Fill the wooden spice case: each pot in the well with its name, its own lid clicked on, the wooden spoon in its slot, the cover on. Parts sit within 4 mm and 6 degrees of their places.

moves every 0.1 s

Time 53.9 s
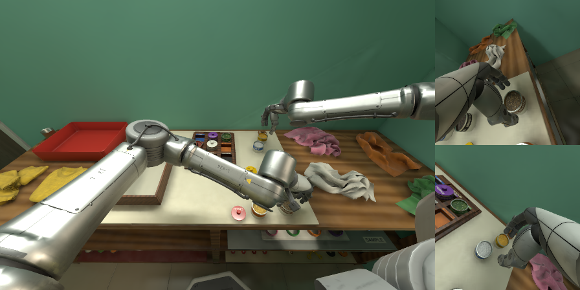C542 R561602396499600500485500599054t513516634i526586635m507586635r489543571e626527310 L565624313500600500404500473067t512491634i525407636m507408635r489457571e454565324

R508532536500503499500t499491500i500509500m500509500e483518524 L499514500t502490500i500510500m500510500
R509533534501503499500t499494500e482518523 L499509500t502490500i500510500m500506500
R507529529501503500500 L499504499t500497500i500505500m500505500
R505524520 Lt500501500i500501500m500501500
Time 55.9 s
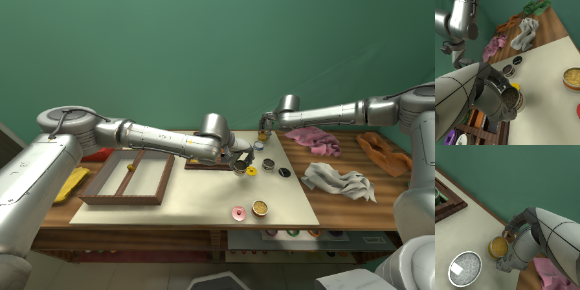C542 R566621414500600500490500599071t511507634i526595635m507595635r489543571e618538320 L521613349500600500412500452046t513481634i526418636m506419635r489453560e412552321

L455491535501494500500t501483497
L456492534500494501500t501483497
L458493533500494501500t501483497
L463494529500495500500t501483497
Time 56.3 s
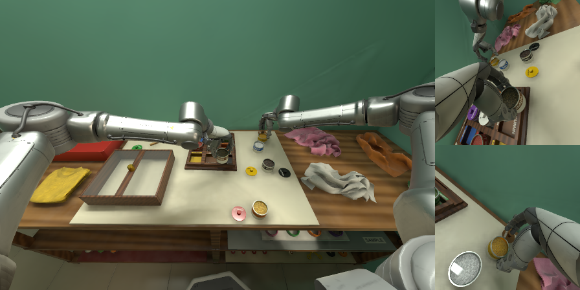C542 R566621414500600500490500599071t511507634i526595635m507595635r489543571e619538320 L503611364500600500416500445046t513481634i526418636m506419635r489453560e401547317

L468496524501496500500t501483497
L477500517t500483497
L485502511t500483497
L492502505500499500500t500483497
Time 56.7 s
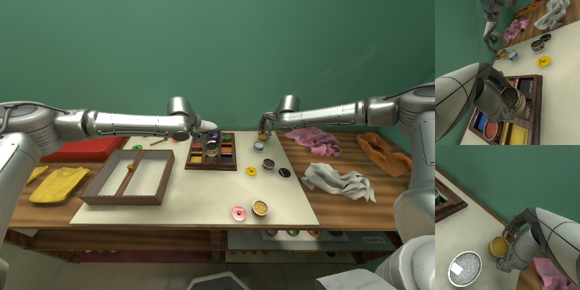C542 R566621414500600500490500599071t511507634i526595635m507595635r489543571e619538320 L493611372500600500418500442046t513481634i526418636m506419635r489453560e396547314

Lt500483497
Lt500483497i498510498
Lt500483497m501508498
L499500498t500483497
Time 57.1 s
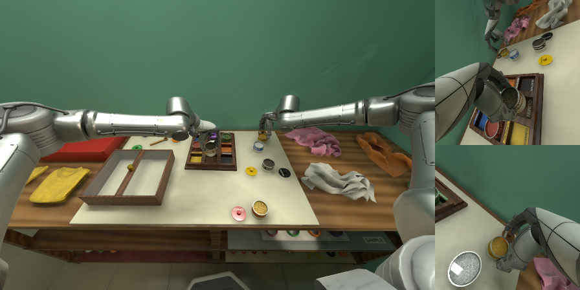C542 R566621414500600500490500599071t511507634i526595635m507595635r489543571e619538320 L492611373500600500419500442046t513481634i525418636m507419635r489453560e395547314

L498505499499500499500t500483497
L498510499t500483497
L498513499499500499500t500483497
L499514499t500483497
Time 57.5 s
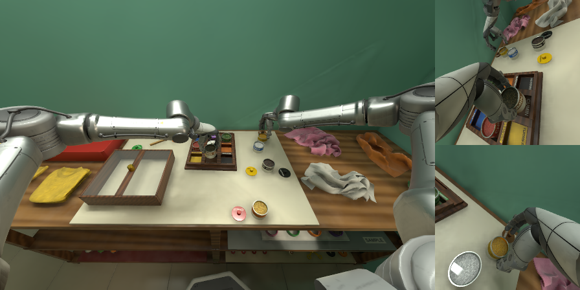C542 R566621414500600500490500599071t511507634i526595635m507595635r489543571e619538320 L492615373501600499419500442046t513481634i525418636m507419635r489453560e395550314

L499513499t500483497
L500512498t500483497e504507502
L500512498t500483497e504507502
L500513499t500483497e504510502
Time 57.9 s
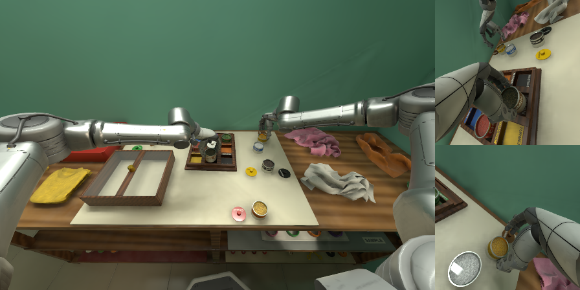C542 R566622414500600500490500599071t511507634i526595635m507595635r489543571e619538320 L492622373501600499419500442046t513481634i525418636m507419635r489453560e396554314

L499513499t500483497e501511500
L499510499t500483497e501507500
L499507498t500483497
L499505498t500483497
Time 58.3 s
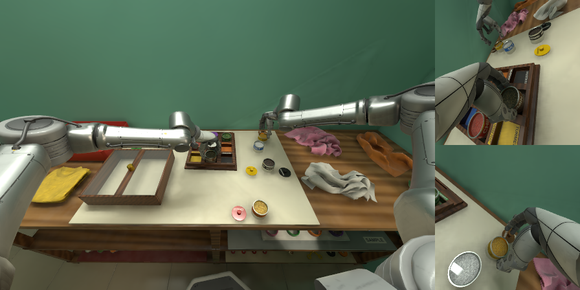C542 R566620414500600500490500599071t511507634i526595635m507595635r489543571e619537320 L492625373501600499419500442046t513481634i525418636m507419635r489453560e396555314

Lt500483497
Lt500483497
Lt500483497
Lt500483497
R499500499t501503500i500498500m500498500 Lt500487498i499508499m500506499
R499509499t501507500i500495500m500495500 Lt500496500i500503500m500502500
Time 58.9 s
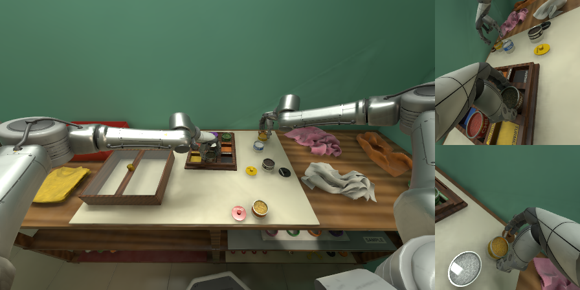C542 R566620414500600500490500599071t512507634i526595635m507595635r489543571e619537320 L492626373501600499419500442046t513481634i525418635m507419635r489453560e396556314

R499518499t502510500i500492500m500492500 Lt500501500i500499500m500499500
R500518499t502511500i500490500m500490500 L499499499
R499513499t500499500i500494500 L499497499i500499500m500499500
R499507499t500504500i500498500m500498500 L500487498t500501500i500499500m500499500
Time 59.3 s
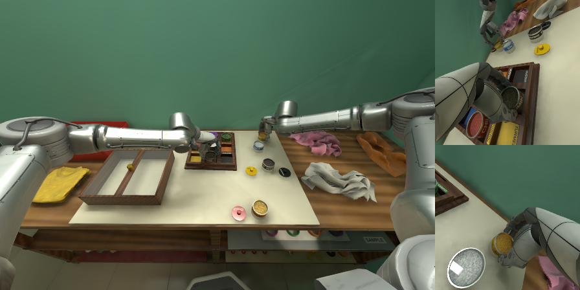C542 R566627414500600500490500599051t513517634i526585635m507584635r489543571e618542321 L492625373501600499419500442050t513483634i526416636m507417635r489453560e396556314

R499504499t500510499i500497500m500498500r500500497 L502477495t500503500i500497500m500497500
Rt501519497i499492499m500494498 L511476483t499507500i500494500m500493500r500501503
Rt501516498r500500497 L522482469t499508500i500491500m500491500r500501506
Rt501516497i499490498m500491498r500500497 L529489460t499507500i500492500m500492500r500501506
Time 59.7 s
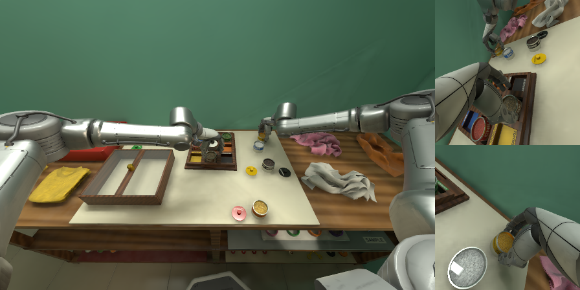C542 R566629414500600500490500599047t514520634i526584635m507583635r489543568e618543322 L497617367501600499419501442062t512489634i526410636m507410635r489454563e396552315

R499497499t501516498r500500497 L531496457r500501506
R499487498t501516498i499490499r500500497 L532501455500500500500r500502505
R497476497501499500500t501517497r500501497e499484499 L532501455
R487465493501496500500t501517497m500493499r500501497e498479499 L531500455r500501502
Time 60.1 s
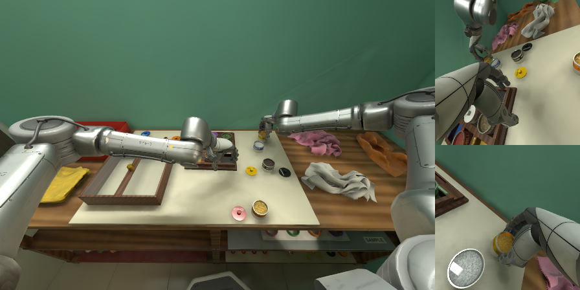C542 R566624413500600500489500599047t513520634i526583635m507582635r489544564e618540321 L510617349501600499419501441071t511493634i526405636m507406635r489456570e402557317

R475460488500493500500t501517497r500501497 L531500455
R462466483500491499500t501517497 L532501455500501501500e529511510
R452478479500490499500t501517497r500501498 L532501456e532510510
R446487476499489500500t501517496 L532502456e536510509
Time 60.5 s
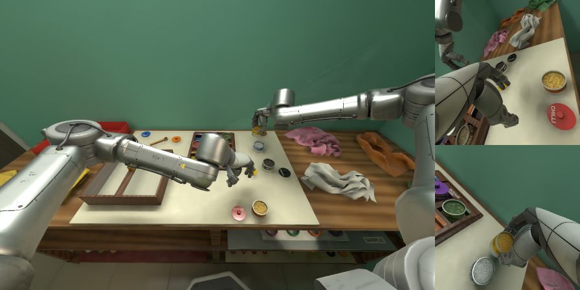C542 R551612408500600501478499597047t513520634i526583636m507583635r489545561e617533321 L524617331500600500419500442071t511493634i526405636m507406635r489457571e414562321

R446491476499489500500t501517496r500502499 L531502457501500500500e537510508
R445492475500488500500t500517497 L528502461
R446493475500488500500t500517497 L523503466500500500500
R445493475500488500500t500517497e477497515 L517504475
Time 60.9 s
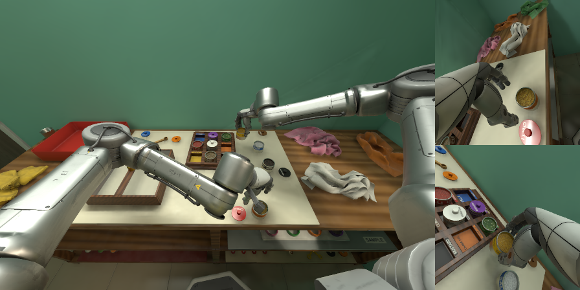C542 R529608398500600500462500592047t514520634i526583636m507583635r489547560e610531326 L535618315500600500419500442071t511493634i526405636m507406635r489457571e429566324

R445493476500488501500t500517497e473495516 L511506483
R445493476499488501500t500517497 L505504491
R446493475499488500500t500517497
R447493475500488500500t500517497 L499499499
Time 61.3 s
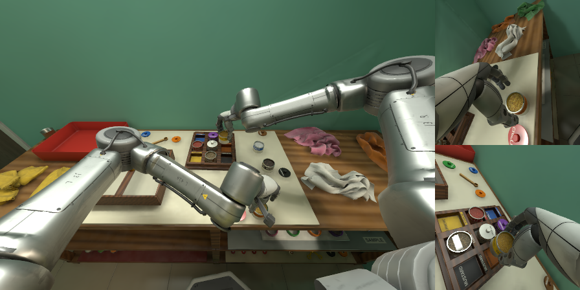C542 R507606388500600500446500584047t514520634i526583636m507583635r489547560e599530332 L539620310500600500419500442071t511493634i526405636m507406635r489457571e433569324

R446493476500489500500t500517497e466499515
R447496476500490500500t500517497e465499514
R448499476500490501500t500517497e464501513
R455505479500491501500t500517497
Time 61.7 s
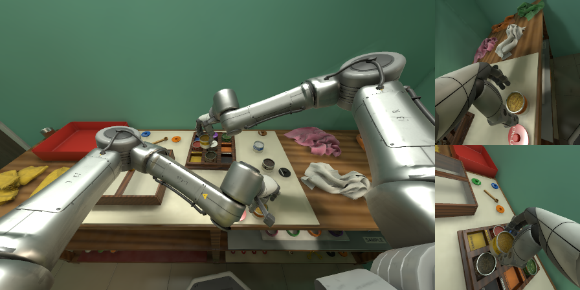C542 R485605378500600500434500575047t514520634i526583636m507583635r489547560e585529338 L539620311500600500419500442071t511493634i526405636m507406635r489457571e433569324

R465510484500494500500t500517497
R478514489500496500500t500517497
R488514494t500517497
R496509497500499501500t500517497
